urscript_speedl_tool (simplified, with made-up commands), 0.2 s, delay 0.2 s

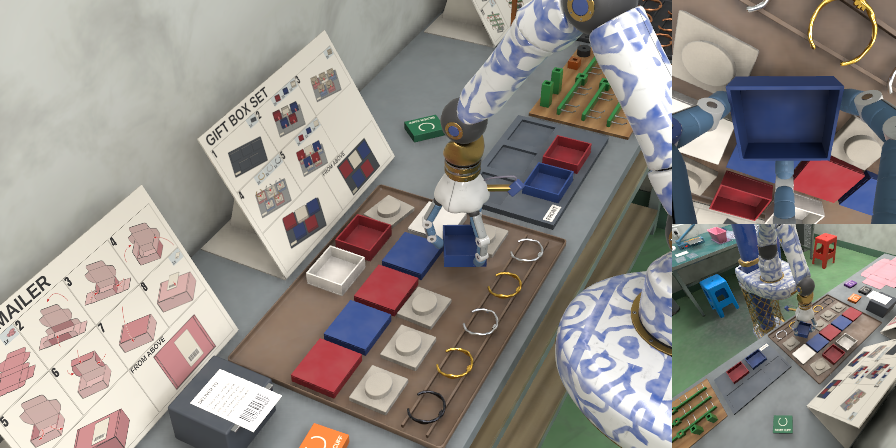R 152 1102 1288, 0 100 1, -55 0 -84, 82, tips 0 -54 146, 49 28 147, -31 18 147. Base. Camera 1172, -4 63 77, 100 6 0

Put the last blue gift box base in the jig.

speedl(in_tool([-0.084, -0.264, -0.008, -0.09, -0.04, 0.52]), a=5)
rq_move(135)
set_thumb([0.000, 0.000, 0.000])
set_index([0.000, 0.000, 0.000])
set_middle([0.000, 0.000, 0.000])
set_base([0.000, 0.000, 0.00])
